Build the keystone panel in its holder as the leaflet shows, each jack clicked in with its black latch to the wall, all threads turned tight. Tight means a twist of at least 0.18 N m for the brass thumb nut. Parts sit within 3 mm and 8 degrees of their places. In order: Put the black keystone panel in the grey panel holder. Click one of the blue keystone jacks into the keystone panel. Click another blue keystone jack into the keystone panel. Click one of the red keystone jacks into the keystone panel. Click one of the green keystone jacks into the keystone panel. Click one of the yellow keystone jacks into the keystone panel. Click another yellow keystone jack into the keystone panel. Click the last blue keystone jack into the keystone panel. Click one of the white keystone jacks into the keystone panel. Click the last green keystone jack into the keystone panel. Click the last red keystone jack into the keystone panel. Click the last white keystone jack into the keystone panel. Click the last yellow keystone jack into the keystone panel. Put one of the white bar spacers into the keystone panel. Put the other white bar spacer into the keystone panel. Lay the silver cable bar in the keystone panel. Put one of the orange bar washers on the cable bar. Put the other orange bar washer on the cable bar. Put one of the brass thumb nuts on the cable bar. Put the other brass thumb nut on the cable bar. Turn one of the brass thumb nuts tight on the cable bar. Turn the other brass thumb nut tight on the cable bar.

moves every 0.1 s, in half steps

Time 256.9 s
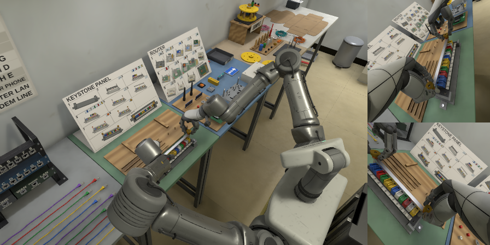C545 R519729460500600500410500543017t516533634i526565635m506567634r489546560e619639477 L481729414500600500502500400017t516465634i525432635m506433635r488453560e483632313

R501498499500542500500t499515495 L499498501501540501500t498483495e480528499
R499498499500550500500t499515495 L501500499500548500500t498483495
R499496499501554499500t499514496 L503498495499554501500t498483494i499507498
R500496497501554499500t499515496e448480471 L503498495499556501500t498483494
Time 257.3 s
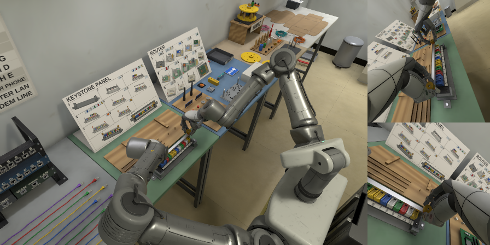C545 R518729460499600500431500572017t516534634i526565635m506568634r489546560e611638474 L480729414499600500468500405016t516465634i525432635m506434635r488453560e477643310

R501496499500566500500t499515495 L503498497497568500500t498483494
R501498499500588500500t499515495e413476446 L503498497499590499500t498483495e462596539
R500498500500606497500t499515495 L503498497499608499500t498483495
R501496499500614497500t499515495e398488430 L501498499499616499500t497483495
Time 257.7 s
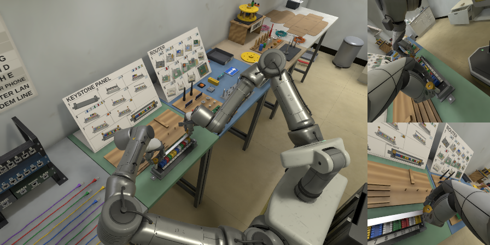C545 R518729460499600499489500599017t516533634i526565635m506567634r489546560e596633465 L480729414499600501416499445016t516465634i525432635m506433635r488453560e469661315

R501496499501614499500t499516495i499494498 L503498497499616499500t497483494
R501496499501614499500t499516495e412506436 L503498497497614500500t497484494
R503496497500602497500t499516495e425510446 L503498497497600500500t497483494
R503496497499580499500t498516495 L503498497499580501500t497483495
